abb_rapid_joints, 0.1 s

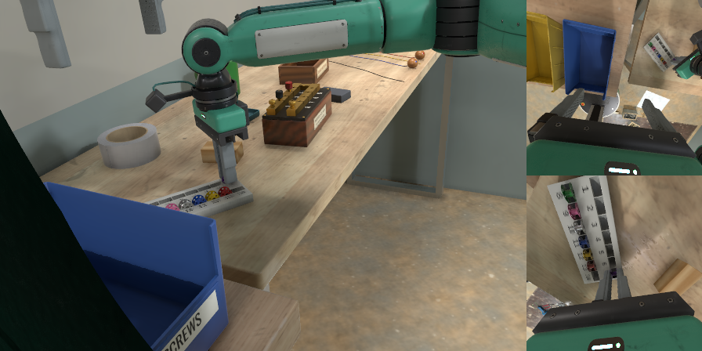R joints 85 52 -87 83 88 -89 -24, 661 -380 29, -1 1 -100, 82 -57 -1, 11. L joints 120 -1 -95 66 120 -97 68, 572 -113 315, 0 0 -100, 0 -100 0, 110. Torso joints 557. Camera 240 201 389, 46 -76 -46, -88 -47 -10
T_ROB_R: MoveAbsJ [85.4,51.9,-86.9,83.0,87.7,-89.4,-24.0], vmax, fine, tool0;
T_ROB_R: g_MoveTo 10.9;
T_ROB_L: MoveAbsJ [120.5,-1.1,-94.7,66.4,120.0,-97.4,68.2], vmax, fine, tool0;
T_ROB_L: g_MoveTo 110.0;
Set_torso [557.0];

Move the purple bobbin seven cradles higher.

T_ROB_R: MoveAbsJ [86.1,52.1,-86.4,83.4,87.8,-90.3,-23.8], vmax, fine, tool0;
T_ROB_R: g_MoveTo 7.9;
